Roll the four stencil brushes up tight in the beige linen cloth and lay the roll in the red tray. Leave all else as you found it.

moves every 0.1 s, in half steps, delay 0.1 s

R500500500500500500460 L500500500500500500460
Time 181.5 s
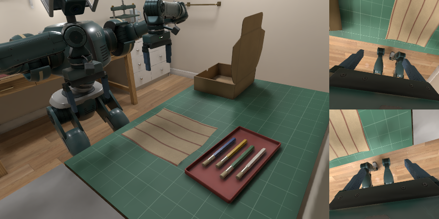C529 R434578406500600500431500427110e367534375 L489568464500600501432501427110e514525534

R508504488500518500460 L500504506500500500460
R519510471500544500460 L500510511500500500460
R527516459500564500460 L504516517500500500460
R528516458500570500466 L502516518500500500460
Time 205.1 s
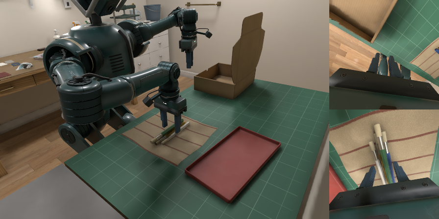C529 R498609410500600501426500567050e452547351 L524581495500600500465500406026e519534570

R499448498
R500466500
hold
hold
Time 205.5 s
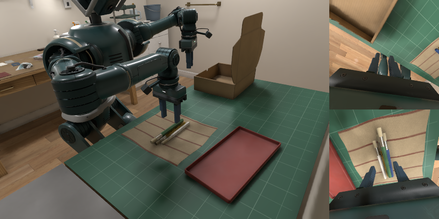C529 R498599409500600501426500567050e452542351 L524581495500600500466500406026e519533570

hold
B499500496
B500500484
B500499467
B500498450
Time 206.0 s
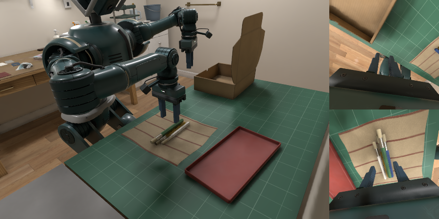C529 R497599408500600500427500568050e449542351 L524581493500600500464500407026e520533568

B500498438
B500498431
B501498430
B500498434
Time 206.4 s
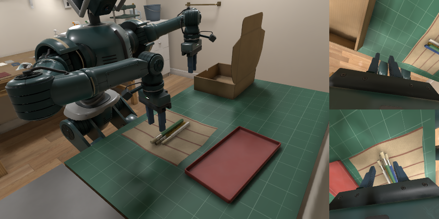C529 R484599396500600501439500579050e428542348 L525581476500600500449500414026e533533550

B500499443
B500499456
B500499473
B500500489
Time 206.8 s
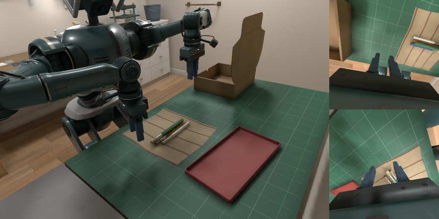C529 R469599387500600501453500588050e406542348 L523581458500600500435500424026e544533530

hold
hold
hold
hold
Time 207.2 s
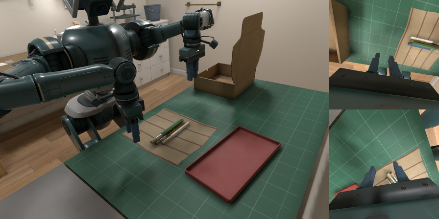C529 R468599386500600500455500589050e403542349 L522581456500600500434500425026e545533528

R518500493500472500496 L509510473
R535502484500444500500 L519522446
R545504479500430500496 L524528432
R544502481500430500500 L523528433
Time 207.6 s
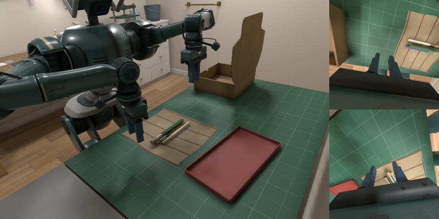C529 R471599384500600501439500579046e406542349 L524583451500600500434500425026e546534523

R544500481499430499496 L523526433
R542502479499430499500 L523528433
R542502479500430500496 L523528433
R544500481500430500500e531498508 L523526433e498504445
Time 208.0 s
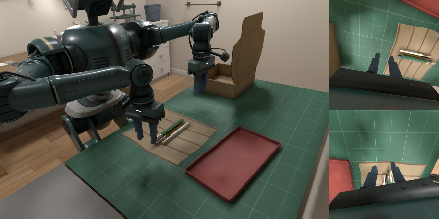C529 R480600380500600500408500540038e412543350 L529589437500600500434500425026e547536510

R545500479501430499496e528496508 L523526433
R545502479500430497500 L524526434
R544502481499430499496 L524528434
R544502481499430499500 L523526436
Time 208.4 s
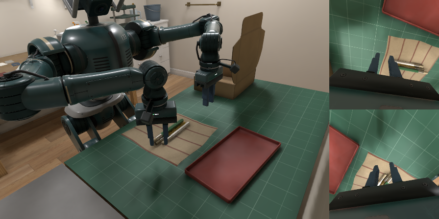C529 R489600376500600501400500491030e419543352 L534595423500600500434500425026e546538498

R541502481500430500500 L517528447
R539506482500430500500 L512530459
R534512485499438499500 L509530473
R528522488499448499500 L507530484
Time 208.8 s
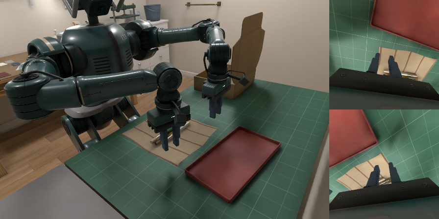C529 R498601372500600500417500444026e426545354 L537601412500600500434500425026e544541487

R518530490500470500500 L504528493
R511534494 L501526496
R506526497 L500516497500502500500
R501512499 L499508499
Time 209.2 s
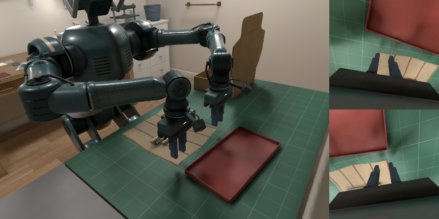C529 R502606370499600500433500426026e429548356 L538607410500600500434500425026e544544485

R500504500
hold
hold
hold
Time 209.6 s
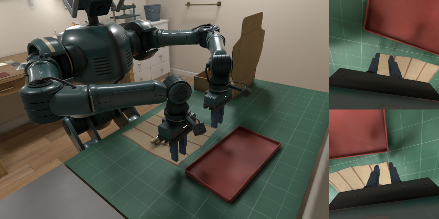C529 R502608370500600500433500426026e430549356 L538608409500600500433500426026e543545484

R500506503 L497508506
R500518508 L492522517
R502530510 L492534520
R502534507 L495536511
R500532503 L500534503
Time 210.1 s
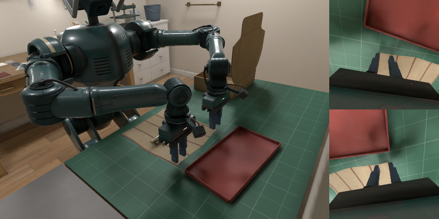C529 R503611371500600500433500426026e430550356 L537612412500600500433500426026e544546487

R500528500 L500528500
R500520500 L500518500
R500518500 L500516500
R501516501500500500490 L499514499501500501492
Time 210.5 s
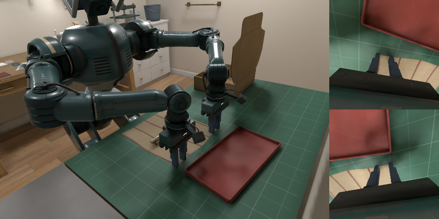C529 R503615371500600500433500426026e430552356 L537616412500600500433500426026e544548487

R504512504500500500490 L496512496
R506510506501500501490 L494510494501500501490
R509508508 L496508493500500500492
R510508510 L496508493500500500493
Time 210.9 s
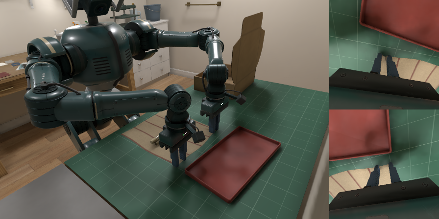C529 R503615371500600499433499426026e431552357 L536616412500600500433500426015e544548486

R507506507500500500491 L494508494
R506506506501498499492 L496506496500500500495
R503506503500500500495 L494506494
hold
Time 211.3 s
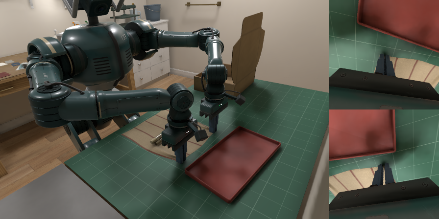C529 R504615373500600500433500425007e432552357 L535616411500600500433500426002e544548485

R501506501 L499506499
L500506500
hold
hold
R493474504 L496478507500500503500
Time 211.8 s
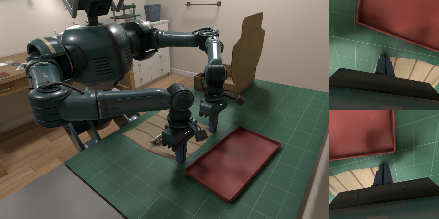C529 R504615373500600499433499426002e432552357 L535616411501600500433500426002e544548485

R485444507501498499500 L490450513
R473426513 L482432522497500500500
R465432522499500496500 L474436530496500496500
R458444529491500492500 L468448536493500490500
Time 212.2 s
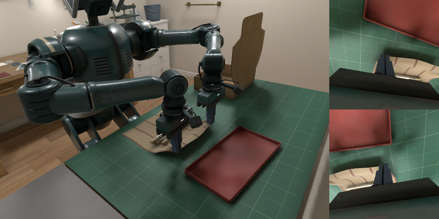C529 R500605375501600500434501425002e429548356 L532606414500600498433499426002e545545488

R453456535486500486500 L463460539487500485500
R448468539481500482500 L457474542483498478500
R447480541480502478500 L454486545480498475500
R446496542478502476500 L456502546478500474500
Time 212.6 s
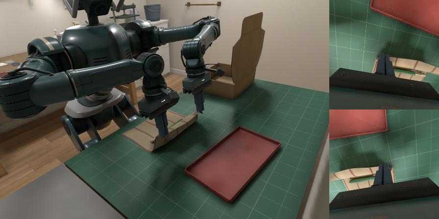C529 R491596383513599490434501425002e420543352 L524598422513598487433499425002e546539497

R447512541478502476500 L458516543478500474500
R450530538476500476500 L464530537478498474500
R457542530474500475500 L472538532478498471500
R469544523474502475500 L481538523478498471500
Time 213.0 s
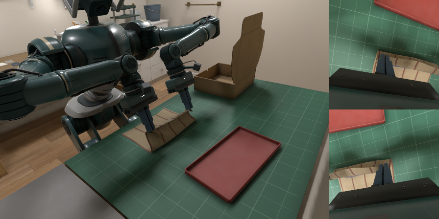C529 R481599392531592474434501425002e415542351 L515602429530591471433499425002e547539502

R479540516477502475500 L489530514478500474500
R487530507481502482500 L496520507484500482500e495514479
R493520504488500489518 L499510501491498489518
L501504501497498494500
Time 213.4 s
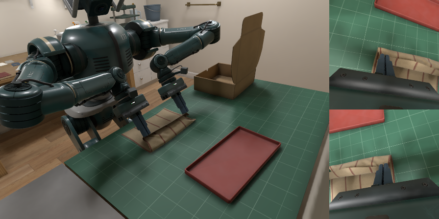C529 R478606395544581462434501425002e418548351 L512607432543580459433498426002e547543499

R500504500
hold
L500502500501500499500
R499500499 L500500500
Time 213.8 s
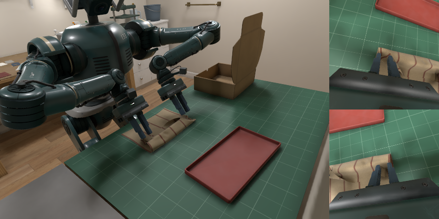C529 R477606396545580461434501425020e419549352 L513607432545579459433499425020e547544498

R497498497 L501498501
hold
hold
hold
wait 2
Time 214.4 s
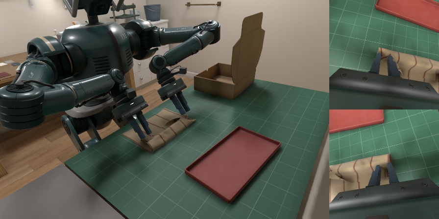C529 R477606395545580461434501425020e419549351 L513607432545579459433500425020e547543497

R492486503509500511500 L496486507510500513500
R482474510520500525506 L488472519523500525506
R469472520529500531500 L472470529527500532500
R457484530530500532500 L457482539530500535500
